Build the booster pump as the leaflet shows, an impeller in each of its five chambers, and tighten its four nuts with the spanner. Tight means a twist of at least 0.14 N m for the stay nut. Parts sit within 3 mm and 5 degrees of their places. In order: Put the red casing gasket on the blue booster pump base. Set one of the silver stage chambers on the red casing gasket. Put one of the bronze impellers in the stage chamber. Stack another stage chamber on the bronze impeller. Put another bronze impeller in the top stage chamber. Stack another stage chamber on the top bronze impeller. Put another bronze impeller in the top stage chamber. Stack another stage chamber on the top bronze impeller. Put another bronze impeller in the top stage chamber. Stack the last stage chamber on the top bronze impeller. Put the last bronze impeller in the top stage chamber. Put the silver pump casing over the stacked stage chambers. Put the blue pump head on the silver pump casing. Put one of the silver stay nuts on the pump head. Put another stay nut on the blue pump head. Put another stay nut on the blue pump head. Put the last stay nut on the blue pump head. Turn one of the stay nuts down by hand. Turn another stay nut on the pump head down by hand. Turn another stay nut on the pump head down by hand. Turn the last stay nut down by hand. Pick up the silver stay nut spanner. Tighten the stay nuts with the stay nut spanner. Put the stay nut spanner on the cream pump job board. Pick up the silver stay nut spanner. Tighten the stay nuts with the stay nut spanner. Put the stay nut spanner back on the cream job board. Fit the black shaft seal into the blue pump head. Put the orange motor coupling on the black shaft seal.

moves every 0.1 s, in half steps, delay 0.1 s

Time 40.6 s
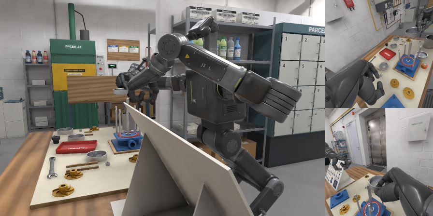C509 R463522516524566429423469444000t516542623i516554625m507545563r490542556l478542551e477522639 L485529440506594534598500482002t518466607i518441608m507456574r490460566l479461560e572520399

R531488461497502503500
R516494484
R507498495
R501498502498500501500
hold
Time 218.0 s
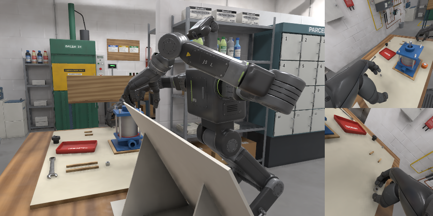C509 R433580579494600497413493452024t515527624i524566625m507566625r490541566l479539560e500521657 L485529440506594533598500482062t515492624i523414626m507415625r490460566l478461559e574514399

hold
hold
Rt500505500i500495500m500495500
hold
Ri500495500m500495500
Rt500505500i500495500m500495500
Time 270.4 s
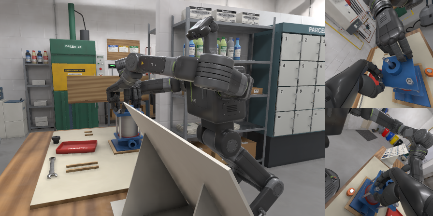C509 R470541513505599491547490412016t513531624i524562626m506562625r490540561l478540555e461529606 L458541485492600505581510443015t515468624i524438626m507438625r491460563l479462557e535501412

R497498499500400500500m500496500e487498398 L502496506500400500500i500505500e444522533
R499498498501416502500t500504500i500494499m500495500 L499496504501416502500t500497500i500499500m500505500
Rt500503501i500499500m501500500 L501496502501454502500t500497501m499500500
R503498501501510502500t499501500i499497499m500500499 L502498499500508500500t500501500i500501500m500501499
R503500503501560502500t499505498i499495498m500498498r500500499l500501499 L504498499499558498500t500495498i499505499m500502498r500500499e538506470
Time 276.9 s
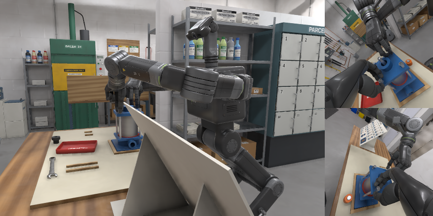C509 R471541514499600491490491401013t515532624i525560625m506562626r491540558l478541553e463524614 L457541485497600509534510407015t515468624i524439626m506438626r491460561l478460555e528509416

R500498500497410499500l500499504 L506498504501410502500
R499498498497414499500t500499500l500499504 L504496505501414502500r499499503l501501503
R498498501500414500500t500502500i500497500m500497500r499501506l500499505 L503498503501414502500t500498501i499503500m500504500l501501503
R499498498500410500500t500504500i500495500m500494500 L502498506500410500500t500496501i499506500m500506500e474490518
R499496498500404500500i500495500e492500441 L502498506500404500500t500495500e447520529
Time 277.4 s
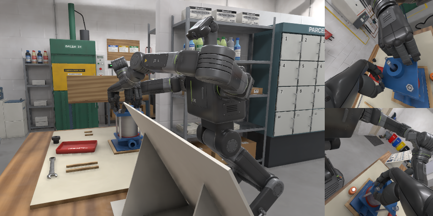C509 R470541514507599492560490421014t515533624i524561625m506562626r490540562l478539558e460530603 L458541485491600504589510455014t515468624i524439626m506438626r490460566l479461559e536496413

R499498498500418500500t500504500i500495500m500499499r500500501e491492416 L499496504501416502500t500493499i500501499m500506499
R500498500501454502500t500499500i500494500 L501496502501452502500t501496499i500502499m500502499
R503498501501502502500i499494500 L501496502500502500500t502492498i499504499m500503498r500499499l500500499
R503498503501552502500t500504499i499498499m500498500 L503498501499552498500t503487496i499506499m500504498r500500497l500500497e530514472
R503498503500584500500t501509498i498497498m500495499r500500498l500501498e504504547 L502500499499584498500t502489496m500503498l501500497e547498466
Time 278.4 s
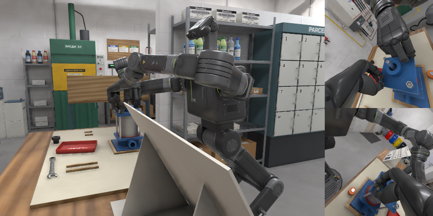C509 R470541514504600491541490409005t515537624i524555625m506557625r490540563l479539557e461529608 L458541485493600506577510437004t517463624i524443626m506445625r490460561l479460555e535502412

R505498502500592500500r500500497l500500498 L499498498501594502500t500488496i499507498m500504498l500500498
R504498501500596500500t501508497m500494497l500500498e498480501 L498496501500598500500r500499497l500499498e433532545
R504498501500602500500t501509497i499494498r500501497l500500498 L498496501500604500500
R504498499500608500500t501509497m500493497l500501498 L499498503500610500500
R504498499500618500500 L499498503498618501500i498508497r500499499l500499499e408496605
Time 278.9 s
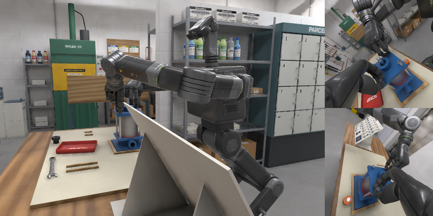C509 R471541514496600491465490407004t515537624i524555625m506558625r490540559l479539553e462523612 L457541485499599511509511401003t517462624i525443626m506445625r490459557l478459552e522512420

R503498497498602501500t500505499i499496499m500496499 L501498502498600501500t499494498i499504498m500502499
R502496499499560503500t500501500i499500500m499500500r500499501l500499501e488470436 L503496501497560499500t500499500i500501500m500501500r500500501l500500501
Rt500499500i500502500m500502500l500499501 L504496501497520499500t500501500i500499500m500499500r500501501l500501501
R503498501500500500500i500503500m500502500 Lt500502500i500498500m500498500
R501498502500476500500t500499500i500502500m500503500e505506532 L504498501497476499500t500502500i500498500m500497500
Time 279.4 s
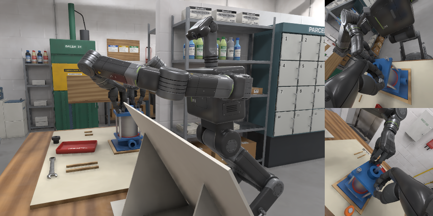C509 R471541513491599494416489447007t515536625i525556626m506558625r490540558l478540553e458516596 L457541485505599510448511415005t518463625i525442626m506445625r490459558l478459552e508511437

R501500504501432497500t500498500i500502500m500503500 L504498499497434499500t500502500i500497500m500497500
R501500504502398499500t500497500i500503500m500503500 L506498498498398501500t499504500i499495500m500494500r500500502l501500502e578504402
R501498504500388500500 L508498499501390502500t498504500i499497499m500496500l501502503
R499496503497392499500t499497500 L508498499501392502500t498502500i499499499r500499504l501502503
R496496501495398498500t499499500i500502500r500500502l501500502 L504498501503398501500r500500504l501502503e580468438
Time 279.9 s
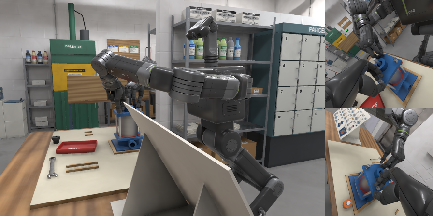C509 R471541514495600493457491410013t516533624i525560626m506562625r490540558l478540553e461521611 L457541485500600509501509400015t517468625i524437626m506439625r490460559l478460554e520511422

R496498499495402498500i499501500 L503496503503402501500r500500504l500500502
R497498499496406499500l500500503 L505496502503406501500m501500500r500500503l500500502e555434474
R499496498498412501500r500500502l500500503e488530449 L506498504501412502500r500500502
R498496501500414500500l500500503 L505498502501416502500r500500502l500500502
R500498500500416500500t500502500i500497500m500498500r500500505l500500504 L504498505500418500500t499497500i500502500m500502500e500458513
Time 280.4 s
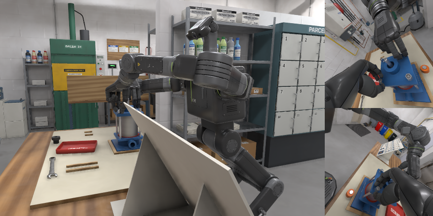C509 R470541514503599491535490407015t515532624i524562626m506562625r490540561l478539556e462528610 L457541485493600507572510432016t516469625i524437625m506438625r490459564l479462558e535499413

R499498498500412500500t500505500i500494500m500495500 L502498506500412500500t499494500i500504500m500505500e473498518
R499498498500406500500i500494500 L500498506500404500500t500494500i500504500e445526526
R497498499500416500500t500505500i500494500m500495500e495492438 L499496504501414502500t502493499i500505500m500505500e442528533
R500498500500450500500t500501499i500498499m500499499 L501496502501448502500t502498499i500505500m500500499
R503498501501496502500t500505498i499497498m500498498l501500499 L503498501500494500500i500503500
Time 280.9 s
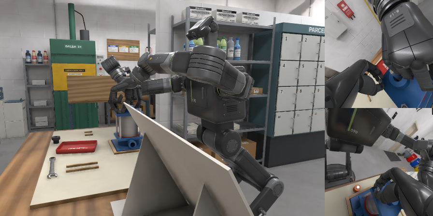C509 R470541513510599495590489459006t515536625i524556626m506558626r490540566l478539560e458528589 L457541485490599500599510502008t514465625i524442625m507443626r490460566l478461559e528498418

R503498503501546502500t501509497i499495498m500495498r500501498l501500497 L503500501499544498500t502492498i499501499m500502499e527510475
R503498503500580500500t501512496m500495498r500500497e503504544 L502500499499580498500t501490498i499501499m499505499r500500497l501499498e546500467
R503498503500592500500e514510586 L501496497500592500500t501490498
R505498502498592501500i498495498m500494497r500500497l500500498 L501496497501590502500t500490497i499503499l501499497
R505498502498588501500i498495498m500495498r500500497l500500498 L499498498503588501500t499490497i499504499m500506498r500500497
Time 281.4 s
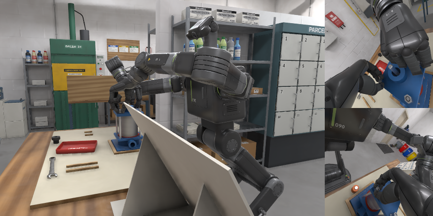C509 R470541514507600494567490427004t515537624i524555625m506557625r491540563l479539557e460530599 L458541485491600503593509463006t515464625i524442625m506442625r490459564l479461558e534499413

R505498502498588501500l501501498 L499498498503590501500t499489496i499505498m500506497l500500498
R505498502500590500500r500500497l501501498 L499498498501592502500t499488496m500507497r500500497l500500498
R504498501500594500500 L499498498501594502500r500500497l500500498
R504498501500598500500r499501497l500500498e499478504 L498498501500598500500t499489496i499505498l500499498e433530545
R504498501498602501500 L498498501500602500500r500499497l500499498
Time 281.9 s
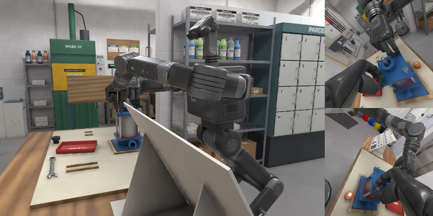C509 R470541514500600491499491400004t515537624i524555625m506558625r491540559l479540554e463525614 L457541485495599509543510410005t515463624i524443625m506443625r490460560l479460554e530510414

R504498499498608501500l500500498 L498498501498610501500
R504498499500616500500 L498498501498616501500e407498603
R503498497500604500500t501506499i499496499m500496499 L499498503497606499500t499494498i499504499m500503499l500500499
R502498499498562501500t500501500i500499500m500499500l500500501e488468436 L501496502499564498500t500499500i500501500m500501500r500500501l500500501
Rt500499500i500501500m500501500 L503496501497524499500t500501500i500499500m500499500l500500501
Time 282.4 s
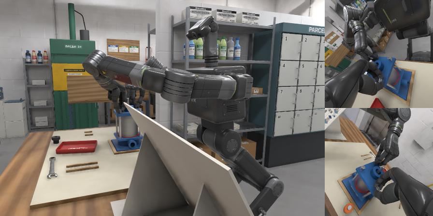C509 R471541513492599494422490438005t515537624i524556626m506557625r490541557l479540552e459518599 L457541485504599510457511410004t515462624i524442625m506443625r490459557l479459552e510512434

R501498502500502500500i500502500m500502500e502480506 Lt500502500i500499500m500498500
R503498501502496499500t500499500i500503500m500503500e503482508 L504498501497498499500t500502500i500498500m500498500
Rt500498500i500503500m500503500e501484510 Lt500503500i500497500m500497500
Rt500498500i499503500m500503500 L504498501500498500500t500503500i500497500m500497500
R501498502500500500500m500501500 Li500499500m500497500
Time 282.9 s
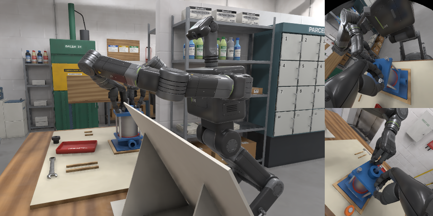C509 R471541513491599494417490446010t515535624i524559626m506560625r490541557l478541553e458513597 L457541485506599509449511415010t515465625i524440625m506441626r491459558l478459553e508512437

Rt500500499 L502498499t500502500r500501501
R502498499500498500500 L502498499500496500500r500501504l501501502
R503498501500462500500i500499500 L504498501498462501500l500501504
R503498501500418500500 L504498501498420501500i499500500r500500504e562504418
R501498504500392500500t500499501i500501500r500499504l501499502e527532605 L506498498500394500500r499499503l500500503
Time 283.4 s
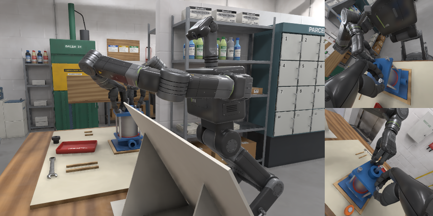C509 R471541513492600494421490439012t515534623i523561626m506562625r490541557l478541553e459514600 L457541485505599509456510411015t515468624i524438625m506438626r491460561l479460555e510512435

R499496504498390501500 L506496500502390499500r500500502
R497496503497396499500t500498501r500500503l501499502 L507496502503394501500r500500502l500500502e586480425
R496498501497400499500l500500502 L505498502501398502500e577460443
R497496499497404499500r500500501e496540482 L504498501501402502500r500500502
R497496499496408499500e489558451 L505496502503408501500l501501501
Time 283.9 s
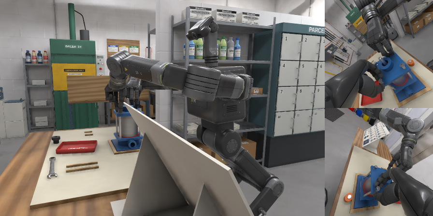C509 R470541514500600491496491400014t515533624i523562626m506562626r490540561l479539555e463521616 L457541485496600508540509409015t515468624i523438625m506438626r490460565l478460559e529508415

R500500500497410499500 L505498502503412501500
R498500501498412501500 L504496505501414502500
R499496498501412502500t500504500i500493499m500495499r500500504l501499504 L504496505501414502500t500495500i500505500m500506500e490472514
R499498498501408502500m500495499e490496448 L502498506501408502500e463508522
R499498498500406500500t500504500m500495500e488496400 L501498504501404502500t500495500i500506500m500506500e442520535
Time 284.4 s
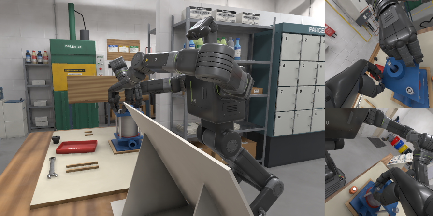C509 R470541514507599492565489425013t515533624i523561626m506561625r490540563l478539557e460529601 L458541485491600504591510460014t515468625i523439626m506439626r490460566l479461560e536496413

R497498499500432500500t500501500i500499500m501500500 L499498503500430500500t500499500i500504500m500501499
Rt500504498i500499499m500498498r500501499l500501499 L501498502500468500500t501495498i500502499m500503498r500500499
R503498503501524502500t500509497i499496499m500497498r500500497l500500497 L502498499499522498500t502490497i499503498m500505497r500500497l500500498
R506498504503568501500i499495498l501500497 L504500501497568499500t502488496l501500497e540502469
R506498504500592500500r500500497l501500497e506504557 L502498499500592500500t501491498r500500497e550492467
